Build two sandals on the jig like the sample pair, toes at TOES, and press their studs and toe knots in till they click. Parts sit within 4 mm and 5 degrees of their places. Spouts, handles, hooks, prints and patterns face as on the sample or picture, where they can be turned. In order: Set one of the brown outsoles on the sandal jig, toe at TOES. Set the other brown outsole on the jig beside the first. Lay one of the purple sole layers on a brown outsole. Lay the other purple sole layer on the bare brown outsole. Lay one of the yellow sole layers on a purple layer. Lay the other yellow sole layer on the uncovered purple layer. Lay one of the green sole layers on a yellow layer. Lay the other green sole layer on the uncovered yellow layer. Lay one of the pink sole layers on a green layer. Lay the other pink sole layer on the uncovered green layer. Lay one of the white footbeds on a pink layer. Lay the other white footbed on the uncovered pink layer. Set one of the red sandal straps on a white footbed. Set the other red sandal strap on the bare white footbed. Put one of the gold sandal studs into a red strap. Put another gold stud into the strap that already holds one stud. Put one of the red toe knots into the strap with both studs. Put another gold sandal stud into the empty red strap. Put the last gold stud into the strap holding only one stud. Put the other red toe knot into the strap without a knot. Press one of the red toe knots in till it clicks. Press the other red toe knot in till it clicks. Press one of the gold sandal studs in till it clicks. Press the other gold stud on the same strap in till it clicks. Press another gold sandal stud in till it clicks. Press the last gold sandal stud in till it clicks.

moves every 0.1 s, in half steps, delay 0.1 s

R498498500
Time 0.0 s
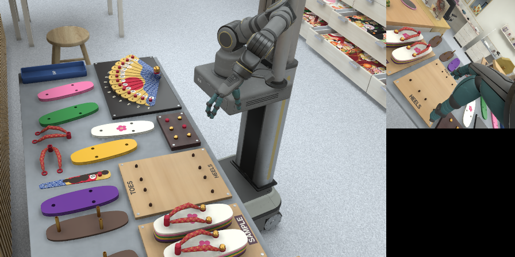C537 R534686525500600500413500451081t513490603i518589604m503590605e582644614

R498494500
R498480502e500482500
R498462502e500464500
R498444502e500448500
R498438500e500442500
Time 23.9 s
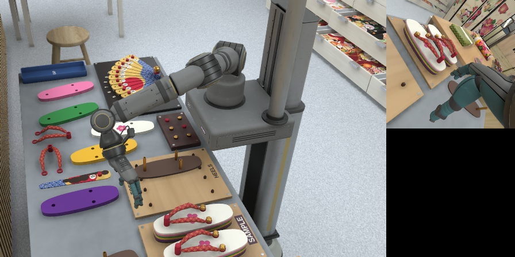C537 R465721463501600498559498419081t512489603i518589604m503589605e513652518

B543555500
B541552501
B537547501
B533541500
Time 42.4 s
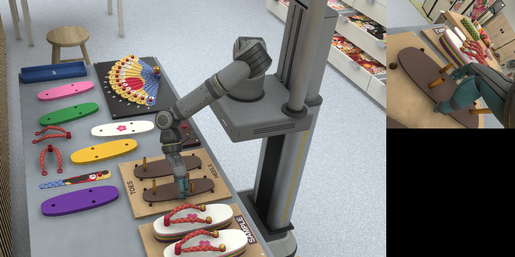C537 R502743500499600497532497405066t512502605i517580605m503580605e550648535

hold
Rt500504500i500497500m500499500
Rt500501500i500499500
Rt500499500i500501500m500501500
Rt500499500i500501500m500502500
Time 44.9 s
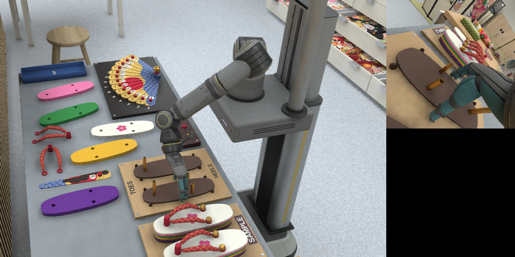C537 R502741500499600497532497405081t513489603i518586605m503590605e551646535

R494404499
R476388492500498500500
R455388483
R422414468502494500500
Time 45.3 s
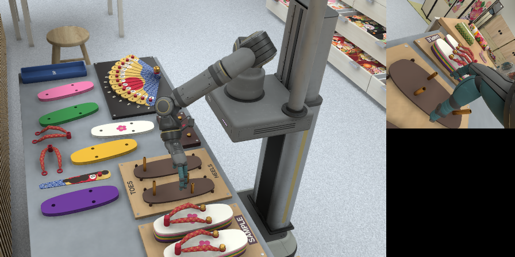C537 R499726499499600496532497405081t513489603i518586605m503590605e553639539

R393442455502494498500
R380474451504494497500
R383492453502494498500
R407506463
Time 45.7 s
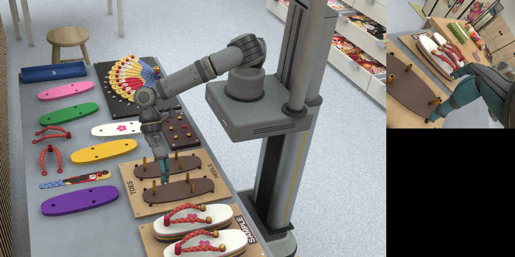C537 R485719492500600498535498406081t513489603i518586605m503590605e544642538

R431512473500496500500
R461512484
hold
R491502497
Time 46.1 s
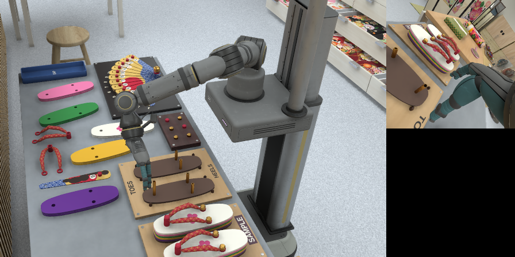C537 R474721488501600499537499407081t513489603i518586605m503590605e531652538

hold
hold
hold
B501500500
B508498500
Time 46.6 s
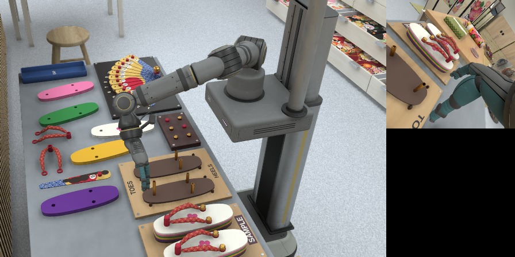C537 R474721488500600499537499407081t513489603i518586605m503590605e531652538

B520493500
R496500503500500498500 B534488500
B547484500
B556481500
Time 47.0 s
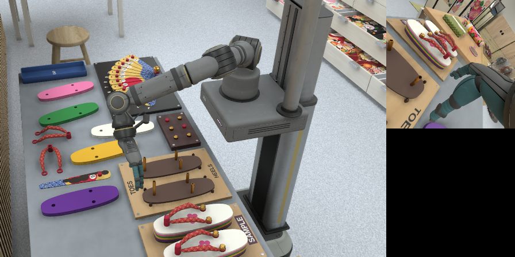C537 R467721488500600499537499407081t513489603i518586605m503590605e523652538

B560479500
R498500500 B558480500
B554482500
B545484500
